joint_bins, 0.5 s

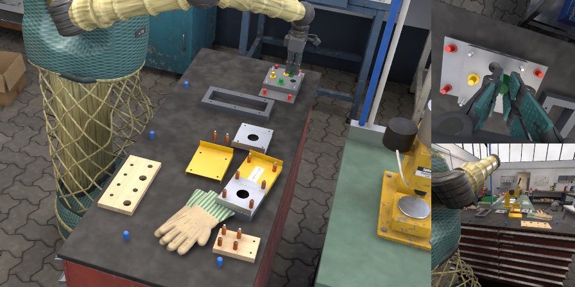R joints 115 -6 59 77 -56 -67 57, 736 265 109, 0 -2 -100, 21 -98 2, 12. Torso joints 713. Base. Camera 1363 -1543 1214, -36 69 -62, 86 51 7

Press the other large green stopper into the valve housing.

121 119 126 117 127 129 128 0 128 128 128 128
